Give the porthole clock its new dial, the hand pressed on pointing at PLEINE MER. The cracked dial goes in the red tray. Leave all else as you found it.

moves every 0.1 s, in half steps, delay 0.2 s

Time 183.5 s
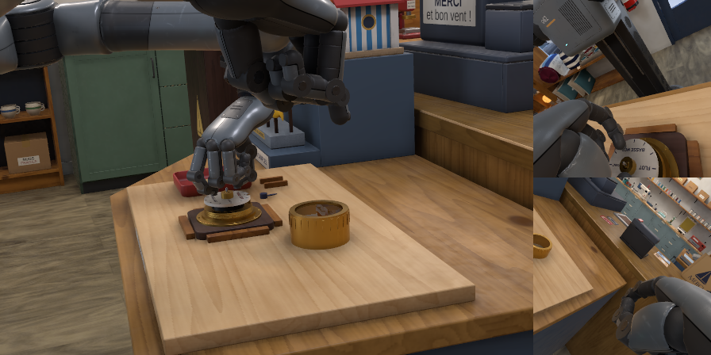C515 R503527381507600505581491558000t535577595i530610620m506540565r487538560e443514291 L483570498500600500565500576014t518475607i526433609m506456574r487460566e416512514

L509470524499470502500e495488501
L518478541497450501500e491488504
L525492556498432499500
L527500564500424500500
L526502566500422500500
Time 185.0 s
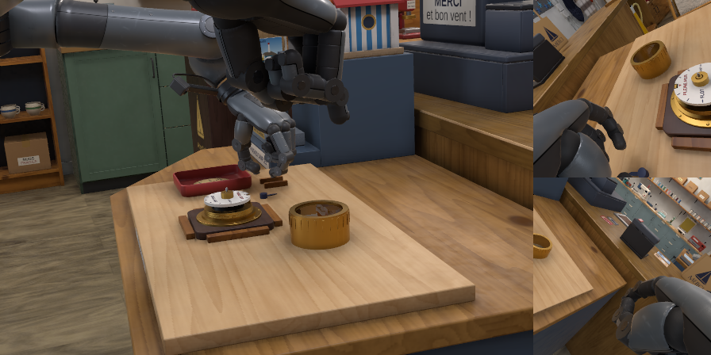C515 R503526381507600505581491558000t535577595i530610620m506540565r487538560e443514291 L496575529503600497418504557014t518475607i526433609m506456574r487460566e395508523

hold
hold
Li500501499
L496510500501496498500t500497500i500502499
L492520498501490498500t500498500i500503499
L492522498i500502500
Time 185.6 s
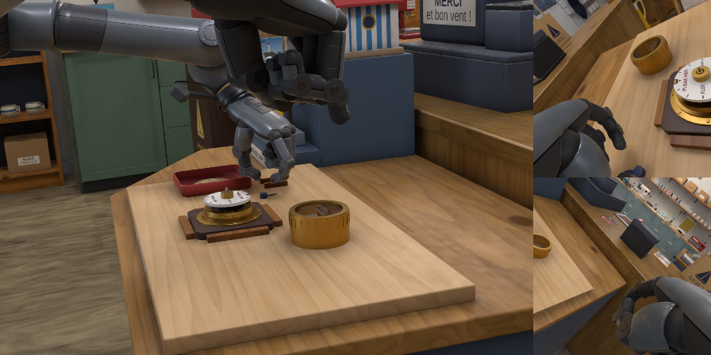C515 R503527381507600505581491558000t535577595i530610620m506540565r487538560e443514291 L497576529503600497417504556014t518475607i526433609m506456574r487460566e394508523

L497518498
L500514500t500497499i500503499m500500499r500500499
L502510501t499499500i500500501m500500501r500500501
Lt500498499i500502499m500500499r500499500
Lt500500501i500500501m500500501r500500501
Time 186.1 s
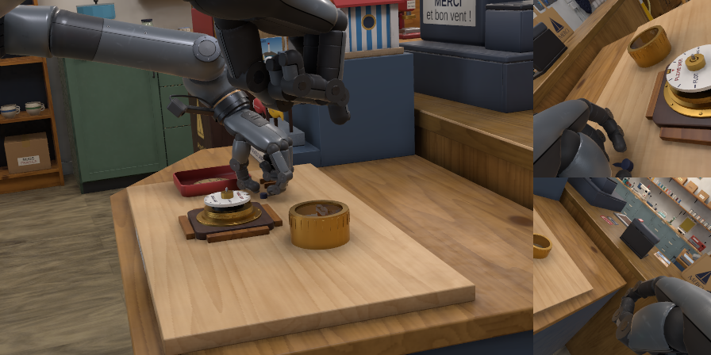C515 R503527381507600505581491558000t535577595i530610620m506540565r487538560e443514291 L496582529504600498415504552008t518471607i525437608m506456574r487460566e393509524

Lt500499500i500502499
Lt500496499i499504499m500500498r500500498
Lt500498500i500502500m500500501r500499500
Lt500497501i500504501m500500501r500500501
L499500497t500498501i500503501r500500501
Lt500497501i500504501
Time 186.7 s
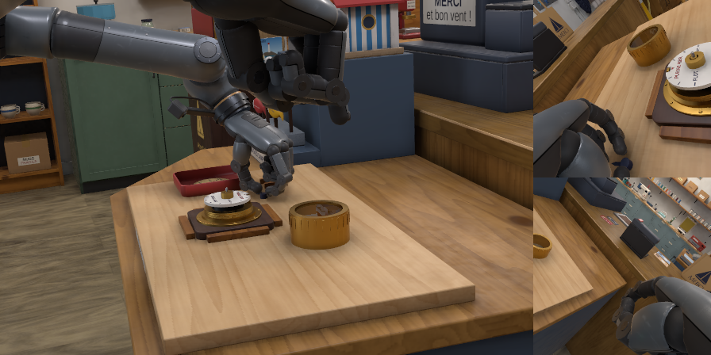C515 R503527381507600505581491558000t535577595i530610620m506540565r487538560e443514291 L496582529504600498415504552004t517469607i525440608m506456574r487459566e393509524

L500500500t500497500i500505500
Lt500496500i500505500
Lt500500499i500501499
Lt501497497i500503497m500500498r500500499
Lm500500497r500500497
